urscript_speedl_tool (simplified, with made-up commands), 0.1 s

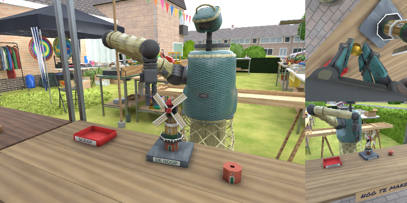R -11 220 877, 0 100 -1, 6 -1 -100, 25. Camera 437, -1 25 97, 100 2 0

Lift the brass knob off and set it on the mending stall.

speedl(in_tool([-0.093, -0.067, 0.222, -0.01, -0.02, 1.51]), a=5)
rq_move(221)
